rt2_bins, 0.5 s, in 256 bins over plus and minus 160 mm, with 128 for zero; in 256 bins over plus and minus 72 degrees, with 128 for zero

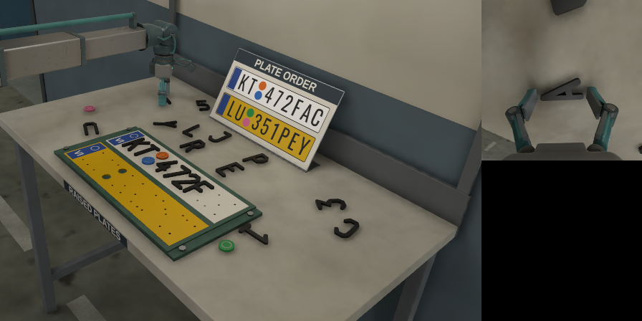R 915 141 1, 0 -1 -100, -67 -74 0, 84. Camera -6 -1157 710, 61 60 -51, 73 -68 7

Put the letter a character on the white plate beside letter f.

0 128 128 128 128 128 128 81
